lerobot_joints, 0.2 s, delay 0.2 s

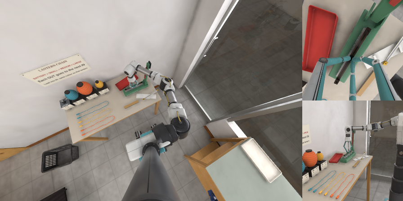R joints 69 19 -70 60 -114 90 32, 640 -58 96, 0 0 -100, -100 -10 0, 3, tips 0 -14 198, 4 2 199, -4 2 199. Torso joints 482. Base. Camera 31 -27 1131, 33 -13 -93, -38 -93 0
{"j1.pos": 69.2, "j2.pos": 19.1, "j3.pos": -70.1, "j4.pos": 60.0, "j5.pos": -113.9, "j6.pos": 90.5, "j7.pos": 31.7, "grip.pos": 2, "thumb_x.pos": 0.0, "thumb_y.pos": -14.1, "thumb_z.pos": 198.4, "index_x.pos": 3.9, "index_y.pos": 2.3, "index_z.pos": 198.8, "middle_x.pos": -3.9, "middle_y.pos": 2.3, "middle_z.pos": 198.7, "t1.pos": 481.8, "forward.pos": 0.0, "left.pos": 0.0, "turn_left.pos": 0.0}

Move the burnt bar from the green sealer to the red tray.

{"j1.pos": 71.8, "j2.pos": 15.6, "j3.pos": -69.8, "j4.pos": 54.3, "j5.pos": -115.7, "j6.pos": 86.1, "j7.pos": 26.8, "grip.pos": 14, "thumb_x.pos": 0.0, "thumb_y.pos": 5.5, "thumb_z.pos": 190.3, "index_x.pos": -22.3, "index_y.pos": -13.1, "index_z.pos": 184.2, "middle_x.pos": 22.3, "middle_y.pos": -13.1, "middle_z.pos": 184.2, "t1.pos": 481.8, "forward.pos": 0.0, "left.pos": 0.0, "turn_left.pos": 0.0}
